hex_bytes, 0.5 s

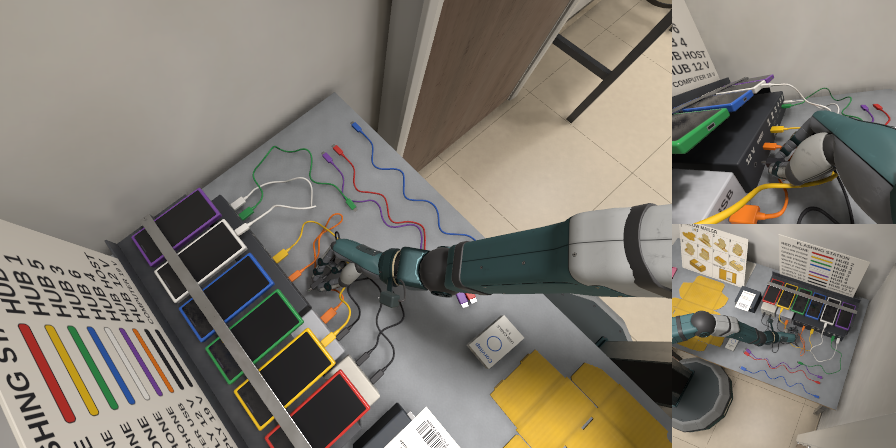R -64 673 106, -67 61 -41, -52 0 85, 0, tips 16 35 125, 16 56 126, 6 45 63. Base. Camera 719, -5 95 31, 100 5 0

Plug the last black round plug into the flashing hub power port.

8047F48548078037F2FFF7F28077F48008008008007F381C800800800
